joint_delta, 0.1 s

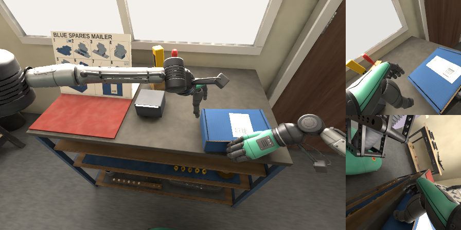R joints 32 57 -42 101 99 -67 -105, 431 -190 791, 32 18 -93, -48 88 0, 62, tips 17 9 124, 21 85 125, 4 86 125, -13 86 122, -27 88 109. L joints 93 32 -97 104 50 -56 77, 533 -25 920, 1 -21 -98, -98 21 -5, 73, tips 15 -3 124, 21 -91 125, 4 -90 125, -13 -91 122, -27 -93 108. Torso joints 251. Base. Head 8 41. Camera 133 12 1303, 66 10 -74, 14 -99 -2

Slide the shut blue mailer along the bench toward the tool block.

R541454493435489472490501t498499500i500500500m500500500r500500500l500500500 L500500500499501501499499t500500500i500500500m500500500r500500500l500500500 B500500500 E500499
